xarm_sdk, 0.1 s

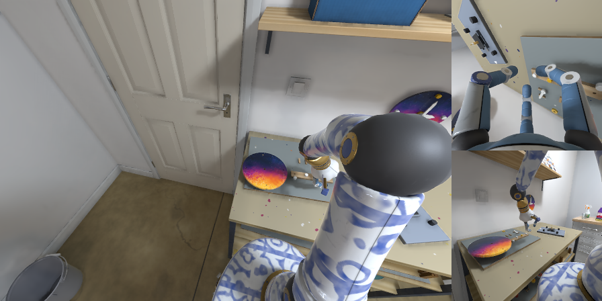R 470 -141 109, 17 -59 -79, 58 71 -40, 36, tips 0 -26 147, 23 13 146, -22 13 147. Base. Camera 17 171 685, 65 17 -74, 25 -97 0
arm.set_servo_cartesian([470.3, -140.9, 108.6, -153.2, 27.6, 153.6])
arm.set_gripper_position(215)
arm.move_thumb(0.0, -26.0, 146.6)
arm.move_index(22.6, 13.1, 146.2)
arm.move_middle(-22.2, 13.0, 146.6)
base.move(0.0, 0.0, 0.0)

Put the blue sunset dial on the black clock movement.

arm.set_servo_cartesian([470.3, -89.1, 110.0, -144.7, 27.6, 162.4])
arm.set_gripper_position(214)
arm.move_thumb(0.0, -25.7, 146.4)
arm.move_index(22.6, 12.7, 146.1)
arm.move_middle(-22.2, 13.1, 146.5)
base.move(-0.1, 0.1, 0.0)
